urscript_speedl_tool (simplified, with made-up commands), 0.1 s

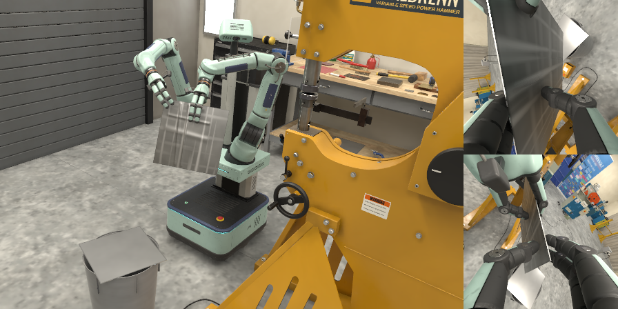R -243 602 1829, 54 53 -65, -31 -60 -74, 6, tips 0 -14 176, 15 14 178, -15 14 178. L -122 654 1793, -15 68 -72, 4 73 68, 0, tips 0 12 176, 15 -7 177, -15 -8 177. Camera 1635, 3 42 91, 100 -8 0

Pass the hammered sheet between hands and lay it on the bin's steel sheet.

right: speedl(in_tool([0.000, 0.000, 0.000, 0.00, 0.00, 0.00]), a=5)
right: rq_move(255)
right: set_thumb([0.000, 0.011, 0.000])
right: set_index([0.000, -0.011, 0.000])
right: set_middle([0.000, -0.011, 0.000])
left: speedl(in_tool([0.001, 0.004, 0.003, -0.02, 0.01, -0.01]), a=5)
left: rq_move(255)
left: set_thumb([0.000, 0.000, 0.000])
left: set_index([0.000, 0.000, 0.000])
left: set_middle([0.000, 0.000, 0.000])
